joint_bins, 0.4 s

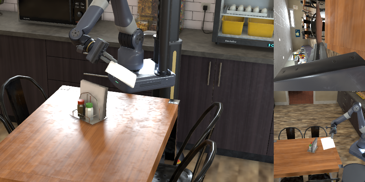R joints -26 31 100 71 80 -64, 309 352 179, -48 80 -35, 51 -7 -86, 7. Torso joints 446. Camera 1037 2112 846, -40 -83 -39, -91 42 3

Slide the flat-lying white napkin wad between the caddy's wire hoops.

124 133 70 89 141 137 14 128
